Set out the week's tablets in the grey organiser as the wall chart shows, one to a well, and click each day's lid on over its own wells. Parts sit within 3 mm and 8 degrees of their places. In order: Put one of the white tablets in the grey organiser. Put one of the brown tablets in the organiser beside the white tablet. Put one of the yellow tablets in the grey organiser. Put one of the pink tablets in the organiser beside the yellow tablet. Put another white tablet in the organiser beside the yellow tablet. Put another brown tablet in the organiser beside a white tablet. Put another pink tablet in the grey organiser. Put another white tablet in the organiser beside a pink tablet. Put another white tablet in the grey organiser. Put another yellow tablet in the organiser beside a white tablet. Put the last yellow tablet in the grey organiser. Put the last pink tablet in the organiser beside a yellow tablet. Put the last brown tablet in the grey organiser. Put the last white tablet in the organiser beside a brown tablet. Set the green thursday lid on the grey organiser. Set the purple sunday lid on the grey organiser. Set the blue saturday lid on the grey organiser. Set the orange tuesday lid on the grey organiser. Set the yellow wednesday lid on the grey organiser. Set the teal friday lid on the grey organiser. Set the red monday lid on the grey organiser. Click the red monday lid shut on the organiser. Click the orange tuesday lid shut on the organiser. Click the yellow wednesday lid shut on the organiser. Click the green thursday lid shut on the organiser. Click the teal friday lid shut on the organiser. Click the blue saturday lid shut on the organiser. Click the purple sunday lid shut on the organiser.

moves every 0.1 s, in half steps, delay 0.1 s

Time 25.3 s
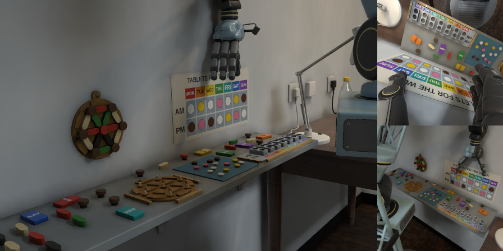C510 R536513583500600501463500407152t500408676i530590678m500590678r470590678e599383507

hold
Ri500503499r500503499
Ri500513494r500513494
Ri500520490r500520490
Ri500527483r500527483
Ri500521485r500521485
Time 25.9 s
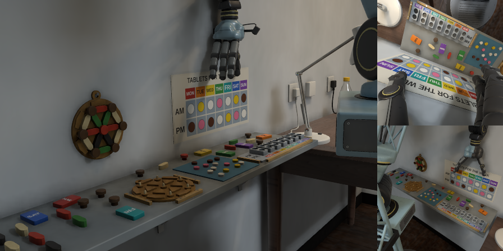C510 R536513583500600501463500407152t500407676i530610668m500590678r470610668e599383507

Ri500513489r500513489
Ri500507494r500507494
hold
hold
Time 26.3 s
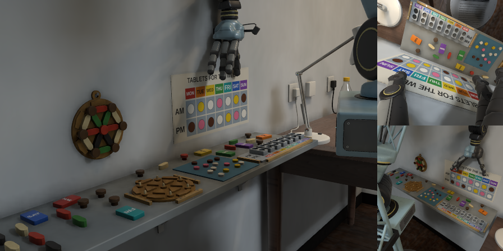C510 R536513583500600501463500407152t500407676i530625657m500590678r470625657e599383507

R500504492t500504500m500497500
R501510479500504500500t500507500m500493500
R502518459500506500500t500510500m500490500
R503526441500508500500t500510499m500490499
R503530429500510500500t500509499m500490499
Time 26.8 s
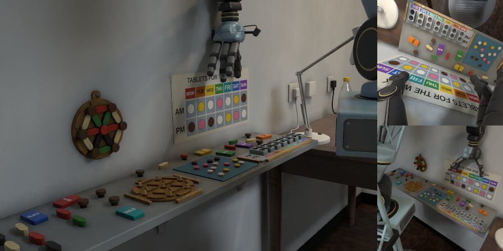C510 R536515577500600501461500408141t500416676i530625657m500581679r470625657e599381503

R503532426500510500500t500508500m500490500
R502532428499510499500t500507500m500490500
R503532429499510499500t500506500m500490500
R503532429500510500500t500507500m500489500
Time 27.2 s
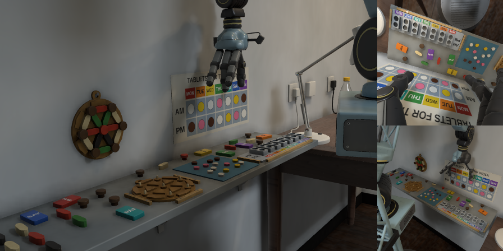C510 R536522562500600501454501411119t500426676i530625657m500568678r470625657e598379497

R503532426499510501500t500507500m500489500
R503532429497510500500t500508500m500495500
R503532429499510499500t500509500m500495500
R503532429500510500500t500509499
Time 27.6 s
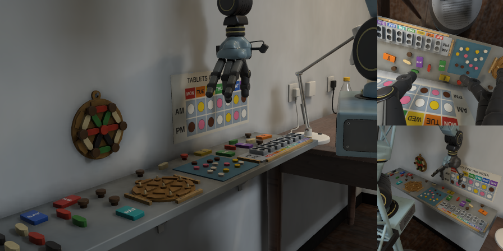C510 R537529547500600500447500415101t500434676i530625657m500558678r470625657e597378492

R503532426500510500500t500502500m500499500
R503532429499510501500t500505500i500497503m500486499r500497503
R503532429497510500500t500499500i500500501m500499500r500500501
R503530429499510499500t500502500
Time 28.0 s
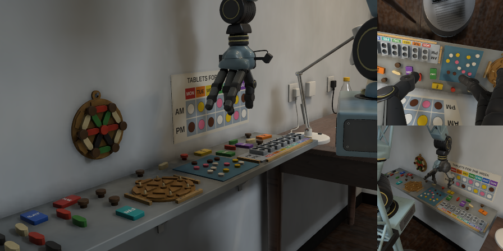C510 R537537531500600501441500420087t500439676i530624658m500549678r470624658e595377488

R502530431500510500500t500504500m500501500
R502526442499508501500m500503500
R502518459499506501500i500501499r500501499
R501510479
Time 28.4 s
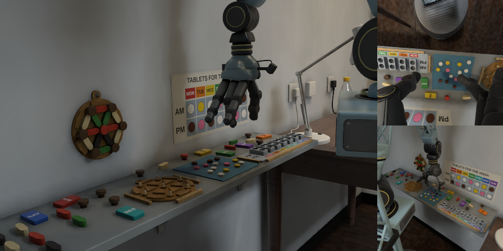C510 R538542518500600500435500424087t500442676i530624658m500553678r470624658e593377486

R500504492
hold
Ri500502498r500502498
Rt500499500m500499500
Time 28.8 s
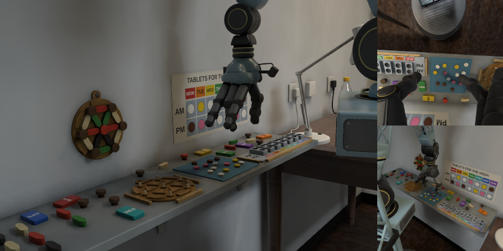C510 R538543516500600500435500424088t500443676i530623658m500554678r470623658e592377486

R500504500499506499500t500503500m500496500
R499508501499512499500t500507500i500502498m500493500r500502498
R499516504499520501500t500510497m500490496
R497524506499528504500t500511492m500489490
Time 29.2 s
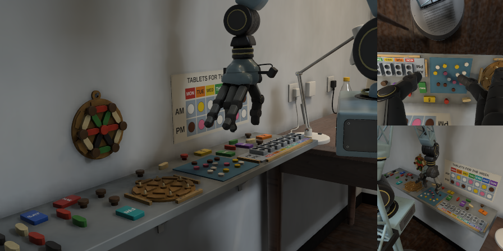C510 R537545516500600499430500428080t500447676i530623659m500549678r470623659e591377488

R499530507497532503500t500512487m500489486
R497530506497534503500t500511485m500490487
R497528506499534504500t500511489m500491492
R499528504499534504500m500490496
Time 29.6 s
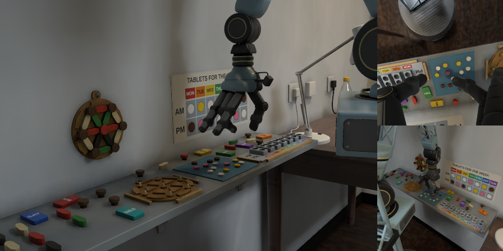C510 R537551518497600498415497447049t500462662i530622659m500534662r470622659e586380493

R499530507499534504500t500504497m500491499
R496530507499534504500t500503499m500494499
R497528506500536503500t500503501m500495500
R497530506500534503500t500505502
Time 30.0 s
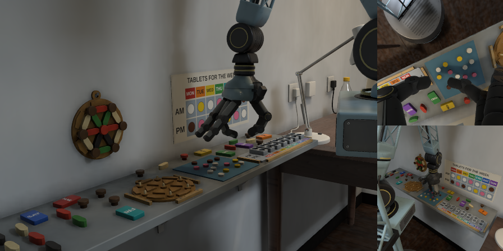C510 R536557519494600497405493471033t500469656i530622659m500525660r470622659e581383498

R497530506500534506500t500502501m500499500
R499530507500534506500t500506498i500500499m500493496r500500499
R499528504501534504500t500501500i500503498m500499500r500503498
R499528504501534504500
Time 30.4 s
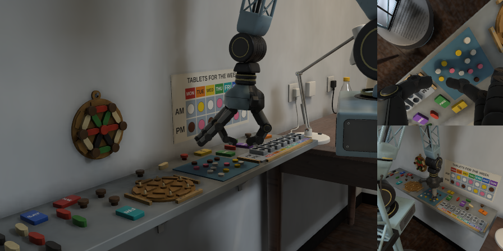C510 R536564520490600499401490496023t500473657i530620661m500520658r470620661e575386502

R497524506501534504500t500504499i500502498m500495499r500502498
R499520507501534504500t500502501i500502498m500502501r500502498
R497520503501528504500
R499520501501518501500
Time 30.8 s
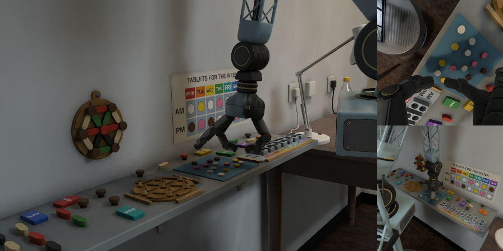C510 R535569522487599502403487521021t500475658i530624658m500519659r470624658e570389505

R500516503501510501500
hold
hold
hold
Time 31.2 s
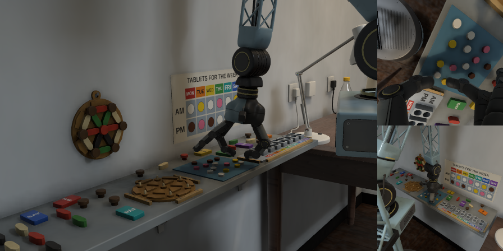C510 R535571522487599504405486528024t500475658i530624657m500522660r470624657e568391506

R500504500
R503520500
R506536500
R506534500
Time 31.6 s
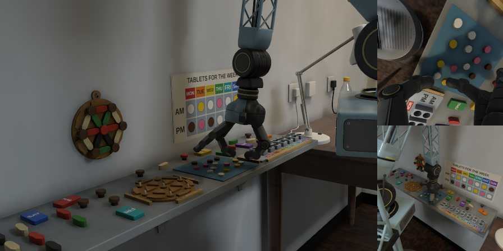C510 R535573522486599504405486527024t500475658i530625657m500522660r470625657e567392508

R503520500
hold
Rt500497503
hold
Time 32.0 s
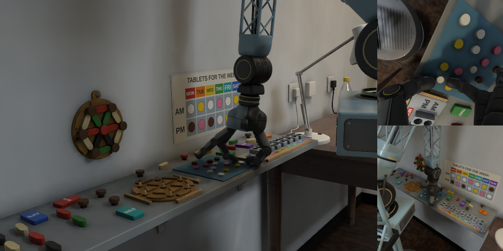C510 R536577522487599504405487527021t500478655i530625657m500522660r470625657e564395511

Rt500496504
hold
R497506500t500495505
R499504501
R499504501t500494506
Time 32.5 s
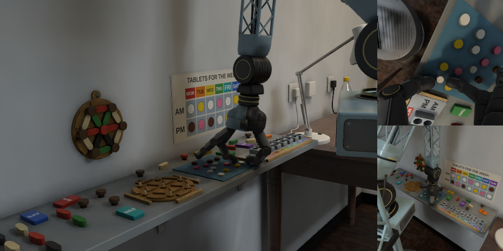C510 R536577522487599504405487527022t500477656i530625657m500522660r470625657e564395510

hold
Rt500494505
Rt500494505
Rt500498503m500498500
Rt500503502m500495500
Rt500503501m500495500
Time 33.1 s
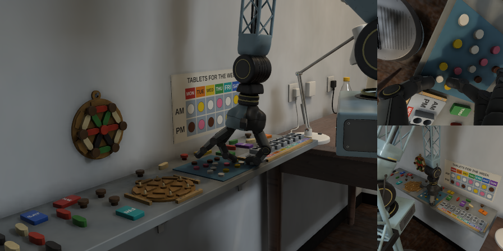C510 R536577522487599504405487527020t500477657i530625657m500520660r470625657e564394510

Rt500503501m500495500
Rt500502501m500495500
Rm500495500
Rt500497501m500499499
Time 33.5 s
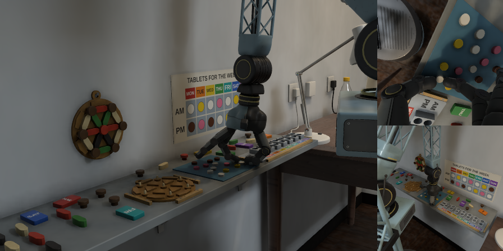C510 R536577522487599504405487527012t500481656i530625657m500515661r470625657e565395511

Rt500499501i500497503m500497498r500497503
R497504500i500493506r500493506
R500496500t500501501i500493506m500496498r500493506
R500488503i500492506r500492506
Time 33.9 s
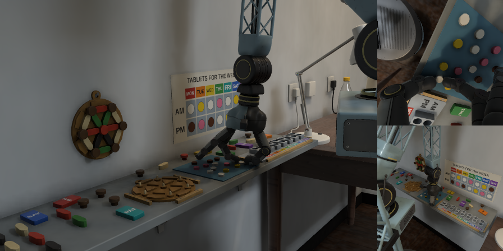C510 R536577522487599504405486527011t500480657i530619662m500514659r470619662e565394510

R507474516t500502500i500492506m500497499r500492506
R518464533499500499500t500503499i500492505r500492505
R532458558i500493504r500493504
R541460578i500495503r500495503
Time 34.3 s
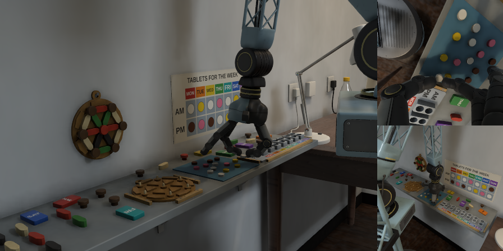C510 R540570529487599504405487527010t500480657i530609668m500514660r470609668e574390509

R546474586499500499500i500496502m500497499r500496502
R545492582
R532508564500500497500
R523516542
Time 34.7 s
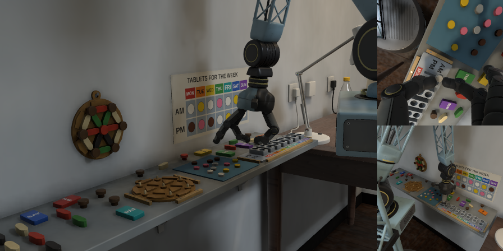C510 R549567546488599503405488527010t500480657i530605670m500514660r470605670e585390516

R510514518
R504504507
hold
hold
